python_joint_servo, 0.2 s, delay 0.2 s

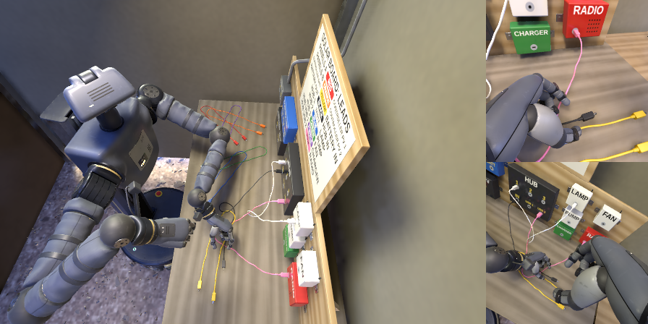R joints 136 83 -95 121 -68 83 -146, 387 -286 362, -7 25 -97, 96 26 0, 24, tips 15 20 125, 15 74 125, 6 43 74, -10 40 66, -22 39 59. L joints 68 -1 -92 94 -161 70 -52, 491 -228 65, 10 -64 -76, -99 -17 1, 24, tips 15 -20 125, 16 -74 126, 6 -44 74, -10 -41 66, -21 -39 60. Torso joints 635. Base. Camera 586 -518 1116, -7 56 -83, 98 20 5
right.servo_j([2.379, 1.456, -1.650, 2.118, -1.193, 1.441, -2.545])
right.gripper.move(0.024)
right.move_thumb(0.015, 0.020, 0.125)
right.move_index(0.015, 0.074, 0.125)
right.move_middle(0.006, 0.043, 0.074)
right.move_ring(-0.010, 0.040, 0.066)
right.move_little(-0.022, 0.039, 0.059)
left.servo_j([1.187, -0.013, -1.600, 1.643, -2.811, 1.220, -0.901])
left.gripper.move(0.024)
left.move_thumb(0.015, -0.020, 0.125)
left.move_index(0.016, -0.074, 0.126)
left.move_middle(0.006, -0.044, 0.074)
left.move_ring(-0.010, -0.041, 0.066)
left.move_little(-0.021, -0.039, 0.060)
torso.move(0.635)
base.move(0.000, 0.000, 0.000)

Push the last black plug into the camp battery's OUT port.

right.move_index(0.014, 0.074, 0.125)
right.move_middle(0.006, 0.044, 0.074)
right.move_little(-0.021, 0.040, 0.059)
left.servo_j([1.168, -0.036, -1.610, 1.575, -2.829, 1.175, -0.902])
left.move_thumb(0.015, -0.019, 0.125)
left.move_ring(-0.010, -0.041, 0.065)
